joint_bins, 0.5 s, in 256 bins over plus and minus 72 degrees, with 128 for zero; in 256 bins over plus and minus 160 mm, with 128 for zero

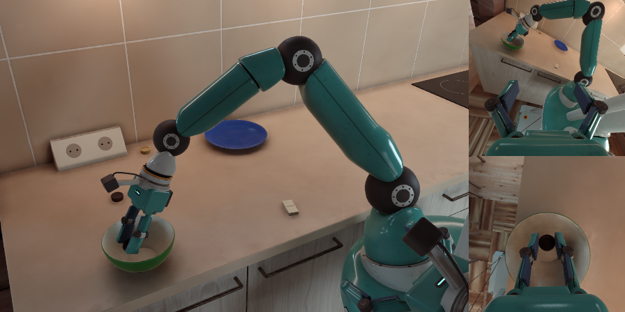R joints 22 23 96 -2 28 144, 578 -389 68, 50 9 -86, 18 -98 0, 29. L joints -1 5 108 51 79 97, 379 59 306, -9 -93 -34, -91 -6 41, 96. Torso joints 529. Camera 726 330 688, -41 -76 -51, -88 48 0

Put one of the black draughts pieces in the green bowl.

130 133 131 130 120 124 56 128 128 128 128 128 128 255 128
